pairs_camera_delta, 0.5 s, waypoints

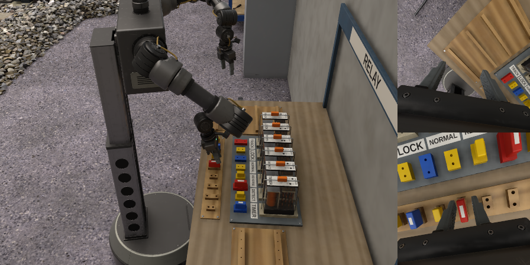R 90 117 1823, 34 77 54, -9 60 -80, 32. L 152 -330 2095, 12 77 63, 49 51 -71, 71. Base. Camera 1255, -3 -80 -60

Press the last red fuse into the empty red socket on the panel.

R: position x=-18 y=+26 z=+34 rotation rx=-0.3 ry=+0.1 rz=+0.2 | L: position x=+0 y=+0 z=+0 | base forward=+0 left=+0 turn_left=+0.0
